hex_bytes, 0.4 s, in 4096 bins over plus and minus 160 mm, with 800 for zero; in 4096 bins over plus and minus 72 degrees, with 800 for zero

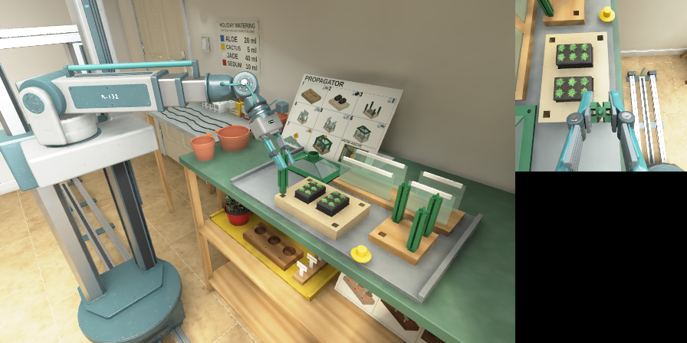R 58 367 690, 42 77 -48, -75 0 -66, 19. Base. Camera 1343, -2 49 87, 100 4 0

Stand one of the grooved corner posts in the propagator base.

7388008F07FB800805FFF800800800
